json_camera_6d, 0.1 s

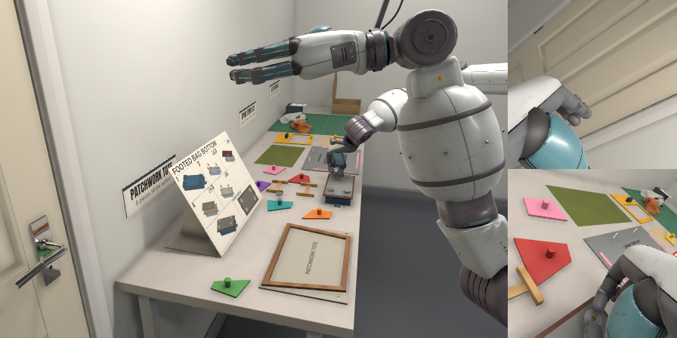R 338 25 1537, -1 94 35, -22 -34 91, 8, tips 24 38 133, 27 75 135, 9 56 79. L 20 -201 642, -73 -16 67, 65 -45 61, 119, tips 21 14 152, 30 -130 154, 6 -130 154. Base. Camera 636, -1 -93 -36
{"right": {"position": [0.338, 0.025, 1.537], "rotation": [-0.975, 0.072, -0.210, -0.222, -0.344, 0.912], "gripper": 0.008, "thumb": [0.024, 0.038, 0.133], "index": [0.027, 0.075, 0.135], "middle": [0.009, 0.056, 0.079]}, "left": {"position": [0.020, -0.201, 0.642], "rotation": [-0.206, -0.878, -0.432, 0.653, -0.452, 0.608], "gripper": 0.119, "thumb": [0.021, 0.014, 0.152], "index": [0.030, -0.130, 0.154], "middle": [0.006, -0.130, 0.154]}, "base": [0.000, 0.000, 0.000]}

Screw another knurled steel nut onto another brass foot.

{"right": {"position": [0.338, 0.029, 1.536], "rotation": [-0.958, -0.098, 0.270, 0.287, -0.350, 0.892], "gripper": 0.000, "thumb": [0.026, 0.045, 0.130], "index": [0.028, 0.070, 0.132], "middle": [0.009, 0.056, 0.079]}, "left": {"position": [0.019, -0.199, 0.643], "rotation": [-0.208, -0.878, -0.431, 0.654, -0.452, 0.607], "gripper": 0.119, "thumb": [0.021, 0.013, 0.152], "index": [0.030, -0.130, 0.154], "middle": [0.006, -0.130, 0.154]}, "base": [0.000, 0.000, 0.000]}
